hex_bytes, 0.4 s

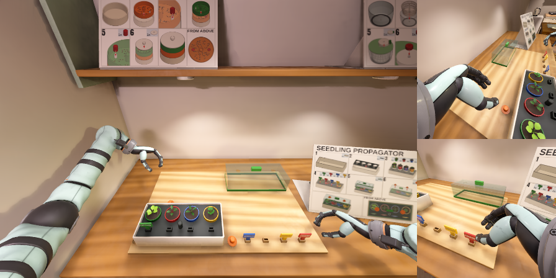R 377 491 249, -66 75 2, 2 0 100, 22, tips 13 22 104, 18 57 106, 3 57 105. L -224 396 446, 44 76 -48, -64 -11 -76, 32, tips 12 -17 104, 18 -61 105, 4 -62 105. Base. Camera 596, 0 50 86, 100 0 0

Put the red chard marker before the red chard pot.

8027FD83B800800800BB3800800800800800800800800800800800800800800800996800800800800800800800800800800800800
